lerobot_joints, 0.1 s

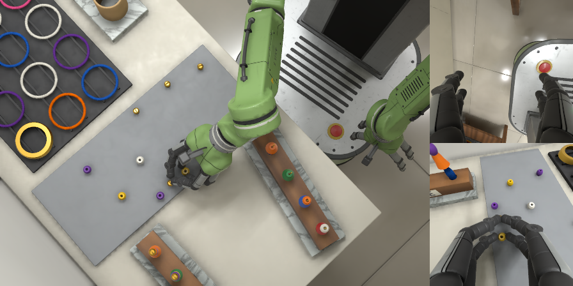R joints -28 -22 46 88 119 102 -75, 525 -99 814, 59 -24 -77, -38 -92 -1, 0, tips 18 -7 147, 18 7 147, -18 15 147, -18 -14 147. L joints -8 -25 5 59 150 49 -81, 139 239 393, -2 20 -98, 0 -98 -20, 126, tips 18 74 147, 18 -74 147, -18 -74 147, -18 74 147. Torso joints 637. Base. Camera 589 38 2146, -11 -9 -99, -59 81 0
{"right_j1.pos": -28.1, "right_j2.pos": -21.8, "right_j3.pos": 45.7, "right_j4.pos": 87.9, "right_j5.pos": 118.7, "right_j6.pos": 102.0, "right_j7.pos": -75.5, "right_grip.pos": 0, "right_thumb_x.pos": 18.4, "right_thumb_y.pos": -7.1, "right_thumb_z.pos": 147.0, "right_index_x.pos": 18.4, "right_index_y.pos": 6.9, "right_index_z.pos": 147.3, "right_middle_x.pos": -18.4, "right_middle_y.pos": 14.8, "right_middle_z.pos": 146.6, "right_ring_x.pos": -18.4, "right_ring_y.pos": -14.0, "right_ring_z.pos": 146.7, "left_j1.pos": -8.5, "left_j2.pos": -25.3, "left_j3.pos": 5.0, "left_j4.pos": 58.6, "left_j5.pos": 149.8, "left_j6.pos": 49.3, "left_j7.pos": -81.1, "left_grip.pos": 100, "left_thumb_x.pos": 18.4, "left_thumb_y.pos": 74.0, "left_thumb_z.pos": 146.6, "left_index_x.pos": 18.4, "left_index_y.pos": -74.1, "left_index_z.pos": 146.5, "left_middle_x.pos": -18.4, "left_middle_y.pos": -74.1, "left_middle_z.pos": 146.5, "left_ring_x.pos": -18.4, "left_ring_y.pos": 74.1, "left_ring_z.pos": 146.5, "t1.pos": 636.7, "forward.pos": 0.0, "left.pos": 0.0, "turn_left.pos": 0.0}

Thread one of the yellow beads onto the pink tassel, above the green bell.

{"right_j1.pos": -28.1, "right_j2.pos": -21.9, "right_j3.pos": 45.7, "right_j4.pos": 88.0, "right_j5.pos": 118.8, "right_j6.pos": 102.0, "right_j7.pos": -75.5, "right_grip.pos": 0, "right_thumb_x.pos": 18.4, "right_thumb_y.pos": -3.1, "right_thumb_z.pos": 144.0, "right_index_x.pos": 18.4, "right_index_y.pos": -0.1, "right_index_z.pos": 143.3, "right_middle_x.pos": -18.4, "right_middle_y.pos": 4.8, "right_middle_z.pos": 143.6, "right_ring_x.pos": -18.4, "right_ring_y.pos": -3.0, "right_ring_z.pos": 143.7, "left_j1.pos": -8.5, "left_j2.pos": -25.3, "left_j3.pos": 5.0, "left_j4.pos": 58.6, "left_j5.pos": 149.8, "left_j6.pos": 49.4, "left_j7.pos": -81.1, "left_grip.pos": 100, "left_thumb_x.pos": 18.4, "left_thumb_y.pos": 74.0, "left_thumb_z.pos": 146.6, "left_index_x.pos": 18.4, "left_index_y.pos": -74.1, "left_index_z.pos": 146.5, "left_middle_x.pos": -18.4, "left_middle_y.pos": -74.1, "left_middle_z.pos": 146.5, "left_ring_x.pos": -18.4, "left_ring_y.pos": 74.1, "left_ring_z.pos": 146.5, "t1.pos": 636.7, "forward.pos": -0.1, "left.pos": 0.3, "turn_left.pos": 0.0}
